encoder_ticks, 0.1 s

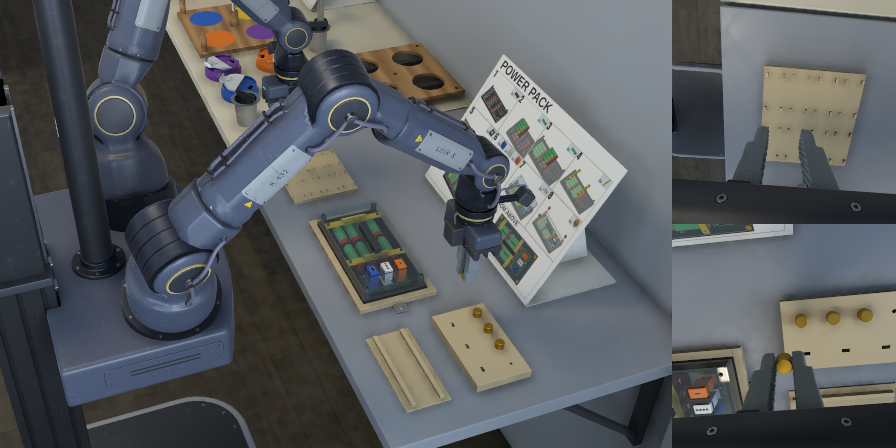R joints -9 45 -16 82 -11 53 5, 548 -233 105, 0 0 -100, -1 -100 0, 15. L joints -9 25 -19 112 -18 42 94, 414 266 117, 0 0 -100, 100 -2 0, 28. Torso joints 527. Base. Camera -120 -1261 1169, 30 72 -63, 93 -37 2
1949,2559,1867,2984,1918,2655,2104,15,1941,2337,1829,3326,1846,2526,3121,28,527,0,0,2048

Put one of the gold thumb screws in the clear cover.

1871,2576,1870,3007,1921,2645,2186,0,1941,2337,1829,3326,1846,2526,3121,28,527,0,0,2048
